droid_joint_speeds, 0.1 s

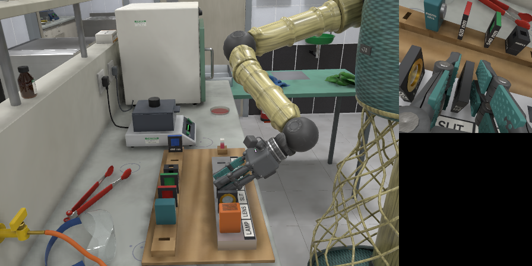R joints 78 -3 73 95 24 95 112, 702 282 86, 81 -8 -57, -10 -99 0, 24. Torso joints 845. Camera 834 1053 580, -8 -91 -41, -99 10 -3

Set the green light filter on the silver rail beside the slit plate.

[0.05, 0.01, 0.05, 0.03, 0.05, 0.02, -0.04, 0.78, 0.001]
